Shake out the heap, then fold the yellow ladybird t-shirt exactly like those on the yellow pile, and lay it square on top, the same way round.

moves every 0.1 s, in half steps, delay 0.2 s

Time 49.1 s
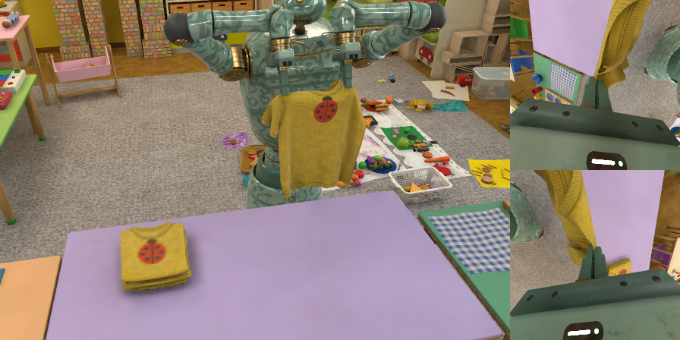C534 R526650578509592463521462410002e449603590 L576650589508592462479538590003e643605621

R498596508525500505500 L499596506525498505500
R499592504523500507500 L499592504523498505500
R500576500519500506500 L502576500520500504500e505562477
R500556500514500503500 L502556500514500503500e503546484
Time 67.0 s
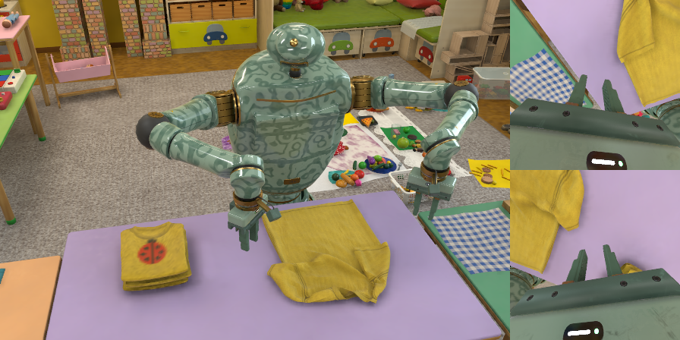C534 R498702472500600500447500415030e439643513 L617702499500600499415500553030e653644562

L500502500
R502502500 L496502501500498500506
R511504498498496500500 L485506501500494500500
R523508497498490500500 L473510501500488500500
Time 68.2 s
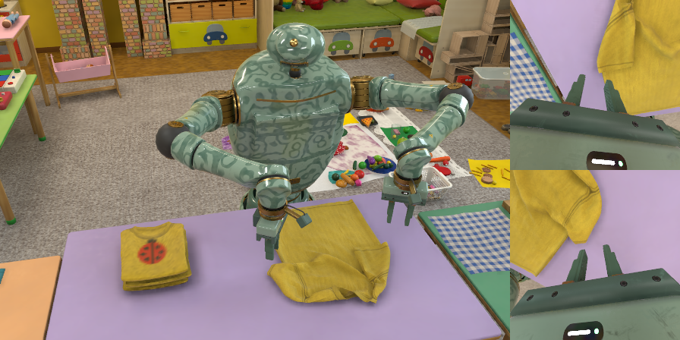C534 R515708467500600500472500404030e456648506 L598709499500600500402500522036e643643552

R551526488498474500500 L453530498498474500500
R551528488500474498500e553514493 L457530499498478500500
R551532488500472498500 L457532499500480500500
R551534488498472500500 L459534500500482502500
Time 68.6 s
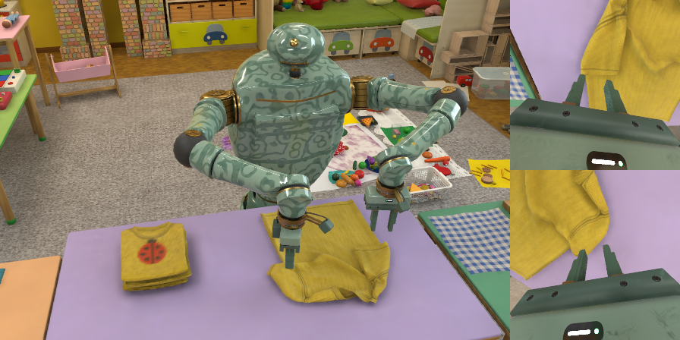C534 R526713465500600500491500400030e467653503 L587716499501600500400501502036e637644547

R551536490498470500500 L464538499500484502500
R549536490498472500500 L467536499500484500500
R541532490498476500500 L474530499500486500500
R530524494498484500500 L480522500500490500500
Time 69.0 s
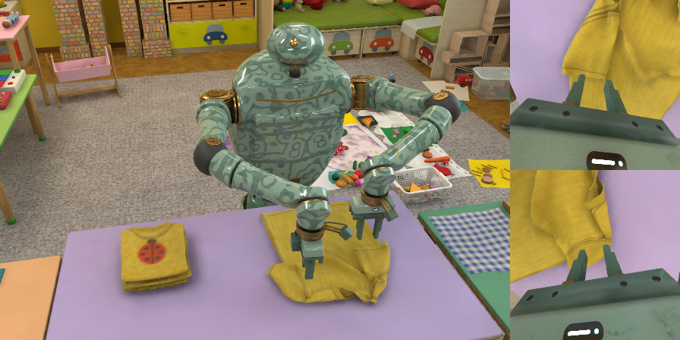C534 R536719462500600501509501400030e476658503 L580722499500600500400500490036e633646543

R515514497498492500500 L490512500
L496506501
hold
R500500502
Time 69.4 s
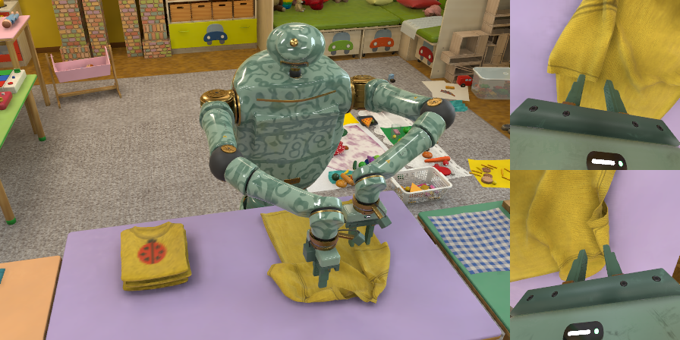C534 R542724461500600500522500402030e485662503 L576727498500600501402500483036e629648540

hold
L500508502
L500516502
L500522502
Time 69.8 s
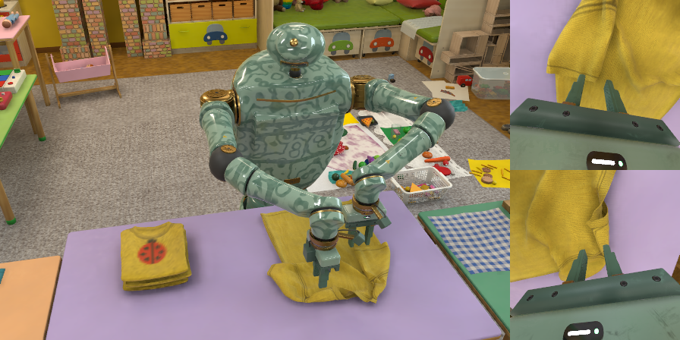C534 R542724461500600500522500402030e484662503 L576727498500600500401500483036e629648540

L498522500
L498520502
L500520502
L500514502
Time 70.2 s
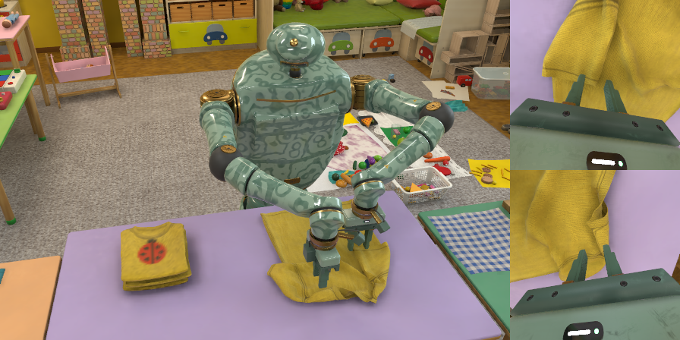C534 R542724461500600500522500402030e484662503 L576731498500600500401500483036e628650540

hold
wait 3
L500504500
L500506502
L500506502
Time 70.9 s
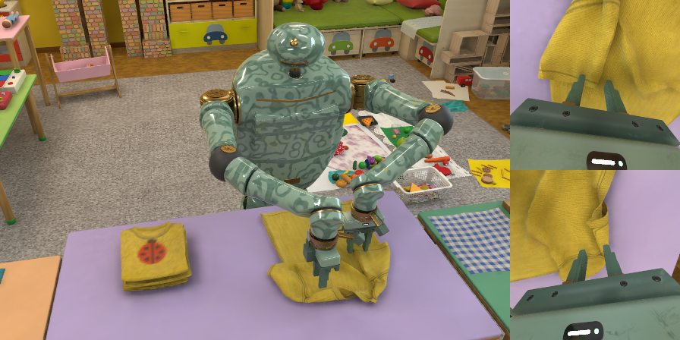C534 R542724461500600500522500402030e484662503 L575733498500600500401500483036e628652539

L500506502
L500506500
L500506500
L500506502
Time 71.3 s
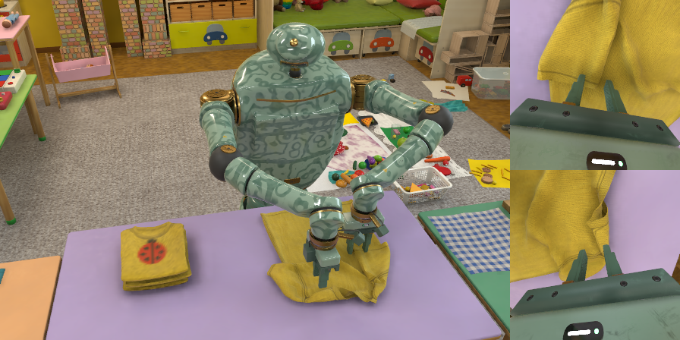C534 R542724461500600500522500402030e484662503 L575734498500600500401500483036e628653539

L500506502
L500506502
hold
L500506502
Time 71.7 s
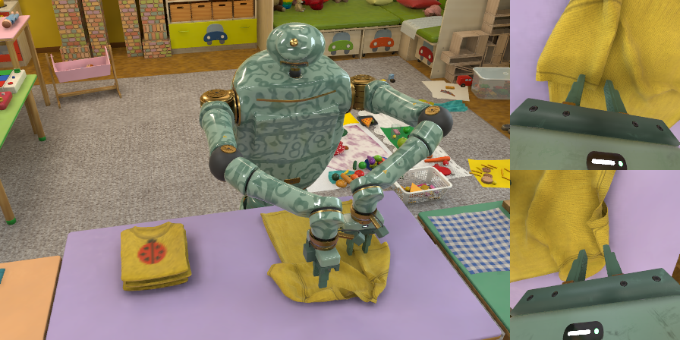C534 R542724461500600500522500402030e484662503 L575735498500600500401500483036e628653539

L500506500
L500506500
L500506502
L500502502
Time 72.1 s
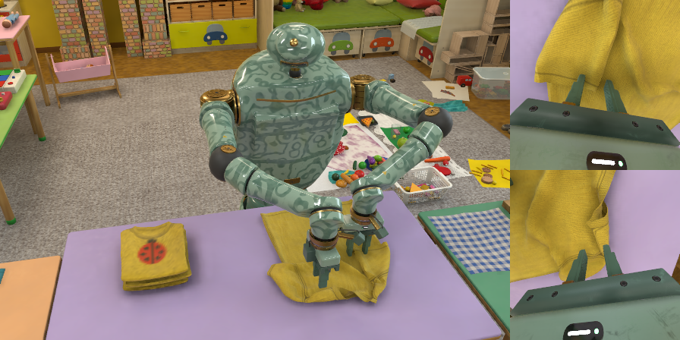C534 R542724461500600500522500402030e484662503 L575736498500600500401500483036e628654539

L500500500
hold
hold
hold
hold
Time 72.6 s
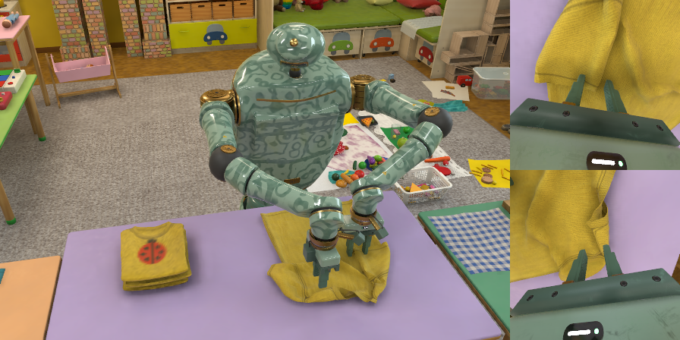C534 R542724461500600500522500402030e484662503 L575736498500600500401500483036e628654539

L502500500500498500464
L504500501
L505500503
L505502503
L504502503
L504502503
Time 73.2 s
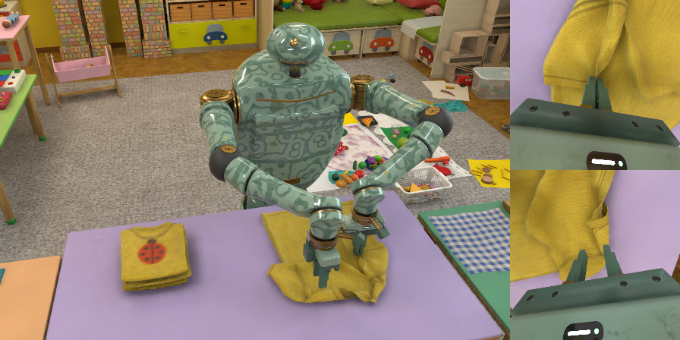C534 R542724461500600500522500402030e484662503 L576735498500600500402500482003e629654539

hold
hold
hold
hold
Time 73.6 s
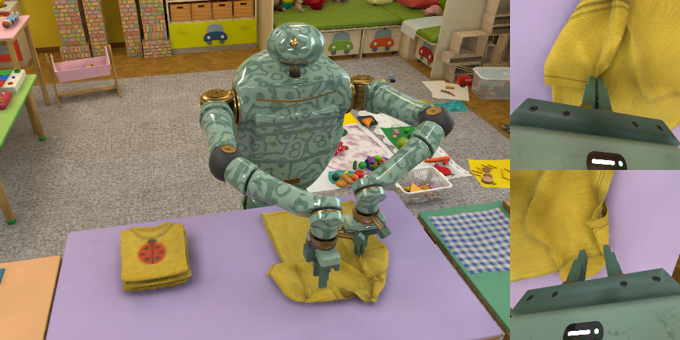C534 R542724461500600500522500402030e484662503 L577735499500600500402500482003e629654540

hold
L500502502
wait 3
L502498500
L502492500
L504486501
L504480499
L504478499
